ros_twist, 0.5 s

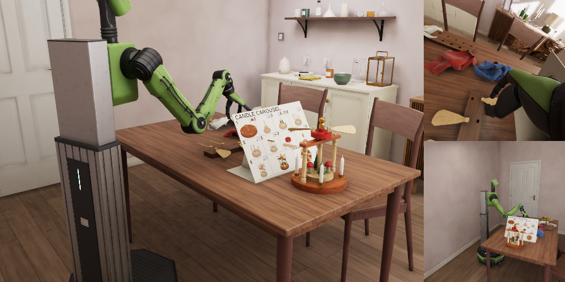R 576 -244 181, -8 19 -98, 80 -58 -17, 63, tips 23 31 123, 21 64 125, 4 153 102, -18 144 98. Base. Camera -1091 -1284 672, 78 55 -30, 57 -82 -2

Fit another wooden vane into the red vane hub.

twist: {linear: {x: -0.034, y: 0.069, z: -0.156}, angular: {x: -0.11, y: -0.17, z: 0.51}}
gripper: {position: 0.062}
thumb: {thumb_x: 0.000, thumb_y: 0.000, thumb_z: 0.000}
index: {index_x: 0.000, index_y: 0.000, index_z: 0.000}
middle: {middle_x: 0.000, middle_y: 0.000, middle_z: 0.000}
ring: {ring_x: 0.000, ring_y: 0.000, ring_z: 0.000}
cmd_vel: {linear: {x: 0.000, y: 0.000}, angular: {z: 0.000}}
